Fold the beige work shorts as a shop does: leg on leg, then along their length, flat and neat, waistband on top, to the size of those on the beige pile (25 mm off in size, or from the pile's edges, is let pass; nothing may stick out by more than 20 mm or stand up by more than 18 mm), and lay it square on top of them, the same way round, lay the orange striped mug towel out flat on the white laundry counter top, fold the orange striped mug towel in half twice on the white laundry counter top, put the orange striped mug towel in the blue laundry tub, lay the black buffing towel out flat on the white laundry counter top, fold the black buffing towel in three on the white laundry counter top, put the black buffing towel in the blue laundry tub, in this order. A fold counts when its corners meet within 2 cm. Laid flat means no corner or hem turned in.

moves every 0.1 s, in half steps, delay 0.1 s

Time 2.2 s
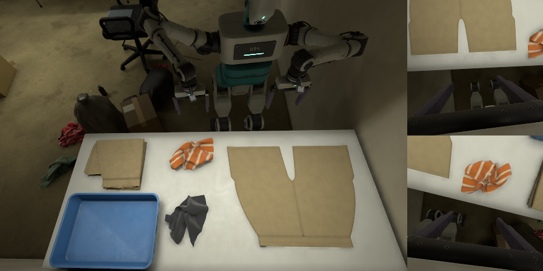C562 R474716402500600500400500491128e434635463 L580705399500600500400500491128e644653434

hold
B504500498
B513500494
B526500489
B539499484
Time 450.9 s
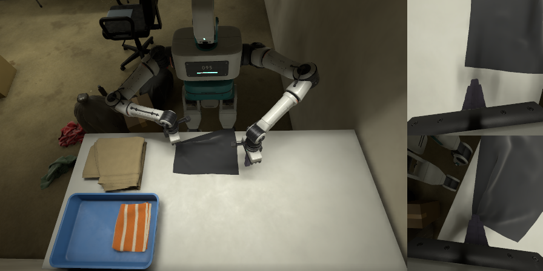C562 R449759378499600503529504404000e382700408 L540754344499599489476510597000e591659400

R501484502500498500500 L505468504
R505484506500496500500 L505464506
R515486516499494498500 L505462506
R525490524499490498500 L505466506
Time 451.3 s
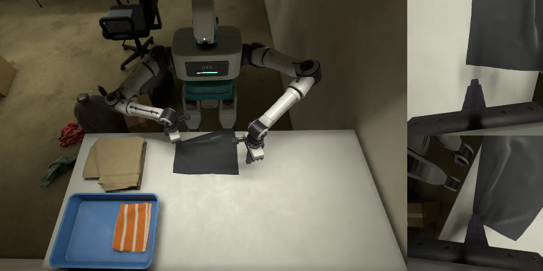C562 R449756379499600503531503405000e382699408 L541747345499599489476510597000e593657402

R528494524500490500500 L505476504
R526496521500494500500 L504484502
R516498511
L501498502
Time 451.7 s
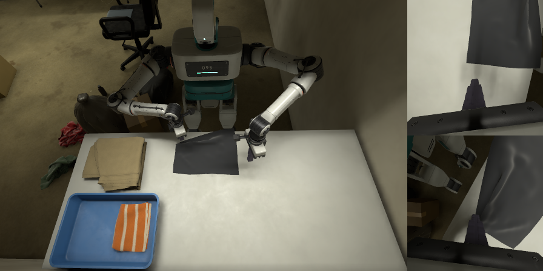C562 R455755384499600502536502407000e385699405 L542742346499599489476510597000e594654404

hold
L500500500
hold
L502500499
L506498501501500502500
L514496502501500504500
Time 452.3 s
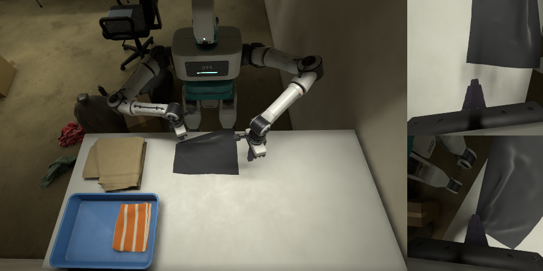C562 R455755384499600502536503407000e385699405 L542742346499599489476510597000e594654404

L520494503501500504500
L525492504501500504500e519494518
L529490506500498507500e524492525
L534490509500498510500e530490533
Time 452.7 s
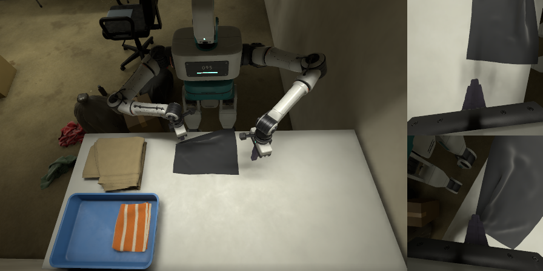C562 R455755384499600502536503407000e385699405 L547740347495599490475509597000e598654407

R500500500 L538488511500498513500e535494536
L540486513498498514500e538498541
L540486513498498517500e539500546
L538486517498498521500e541504552
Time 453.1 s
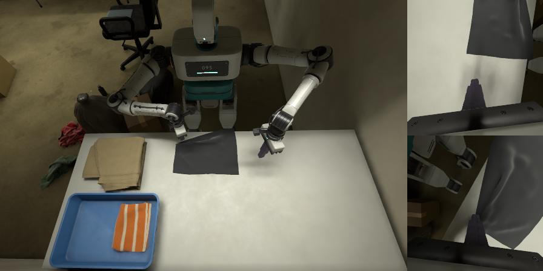C562 R455755384499600502536503407000e385699405 L556738349485598489473507596000e606653416

L536484518497498522500e545510556
L532484519494498525500e545516561
L526486521492500529500e543520565
L518486521490500533500e543530568
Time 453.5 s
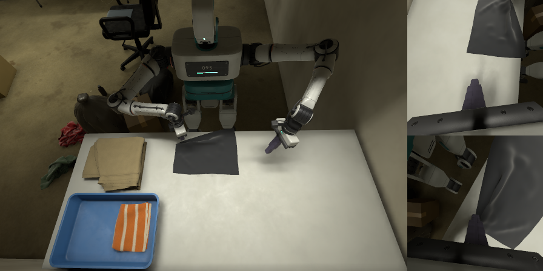C562 R455755384499600502536503407000e385699405 L563734353467593485471505595000e616655428

L509482518486498538500e541540569
L498480517483498540500e537550567
L490478513480500543500e532560563
L480476510476500545500e527570560
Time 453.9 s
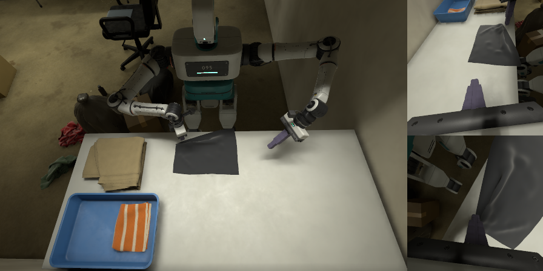C562 R455755384499600502536503407000e385699405 L564730357442577474468508594000e626664444

L473472508475498546500e521584554
L471472504476498545500e513590548
L474482502482496539500e504590535
L484502502493498528500e497584520
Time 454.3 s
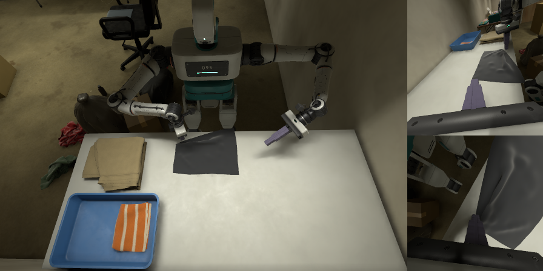C562 R455755384499600502536503407000e385699405 L559724359420547462463513592000e630681456

L490522503503500518500e494574505
L488534501510502510500e490568493
L481544504516506505500e487562482
L470544503517508502500
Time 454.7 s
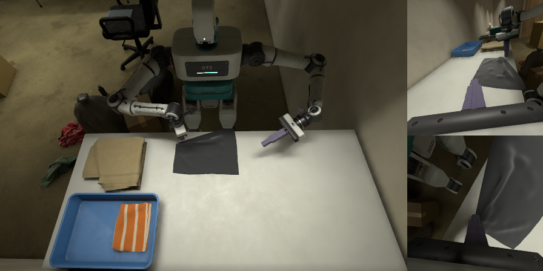C562 R455755384499600502536502407000e385699405 L556728359415538463462506592000e629699458

L460542500516510501500
L450542500514514499500
L442540499515516496500
L437534499514516492500e475528439
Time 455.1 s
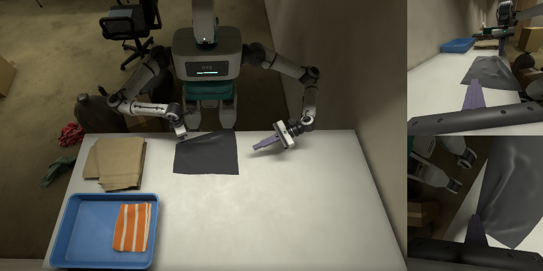C562 R455755384499600502536503407000e385699405 L545739360412541477472493596000e625711449

L436530498513518488500e474516435
L436528498511520484500e470510430
L437528499510520480500e466504428
L442524499508518477500e465498429
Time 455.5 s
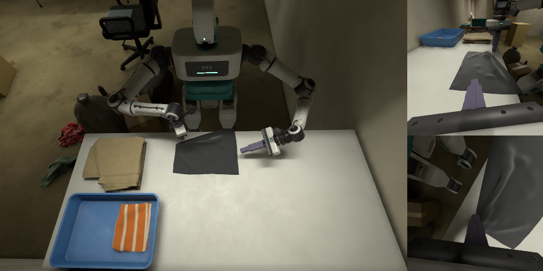C562 R455755384499600502536503407000e385699405 L531746359414551494485486598000e618716435

L448520497505518474500e465488429
L456520495504516472500e464480432
L464516492502514469500e464474435
L474512489498514467500e463468438
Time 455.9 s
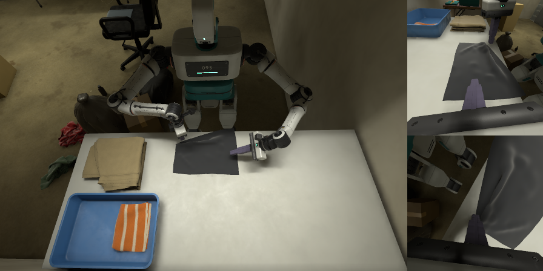C562 R455755384499600502536503407000e385699405 L520751359427568508495484599000e610714419

L482508486496512465500e465460444
L488506481495508466500e463458448
L496502478492506466500e465456454
L503498478491504464500e466454458
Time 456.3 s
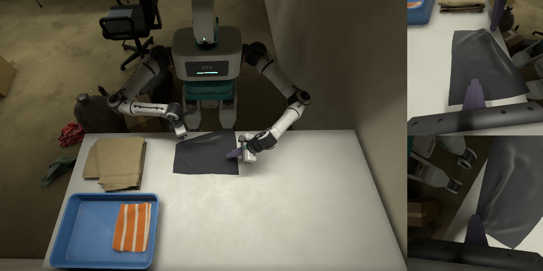C562 R455755384499600502536503407000e385699405 L516752355448585510500488599000e601706406

L508494474489502466500e467450462
L511492472489502468500e470454470
L516488471490500470500e471456474
L517484472490500473500e474458479
